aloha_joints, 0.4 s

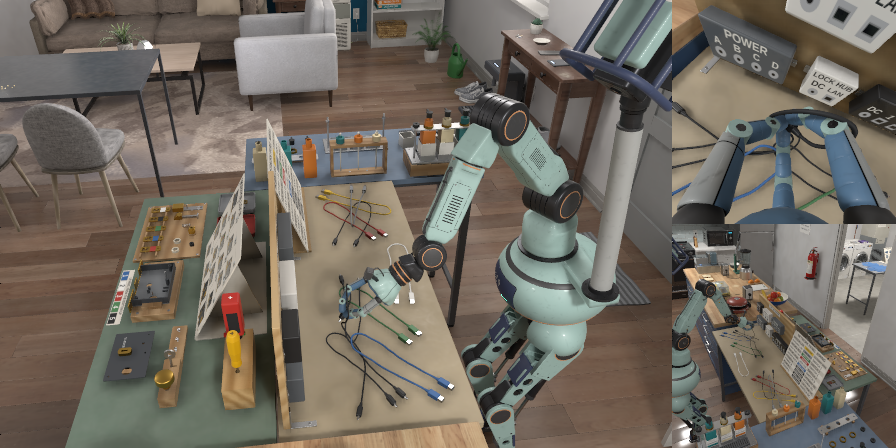R joints -26 29 118 32 -31 83, 578 223 993, 81 12 -57, 2 -98 -19, 3, tips 0 -3 144, 12 4 145, -12 6 146. Torso joints 293. Base. Camera 706 1237 1965, -9 -82 -57, -99 12 -2
[-0.457, 0.505, 2.054, 0.559, -0.548, 1.445, 0.02, 0.000, -0.003, 0.144, 0.012, 0.004, 0.145, -0.012, 0.006, 0.146, 0.293, 0.000, 0.000, 0.000]

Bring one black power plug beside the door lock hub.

[-0.461, 0.538, 2.004, 0.764, -0.550, 1.757, 0.00, 0.000, 0.005, 0.138, -0.005, -0.003, 0.135, 0.005, -0.003, 0.136, 0.293, 0.000, 0.000, 0.000]
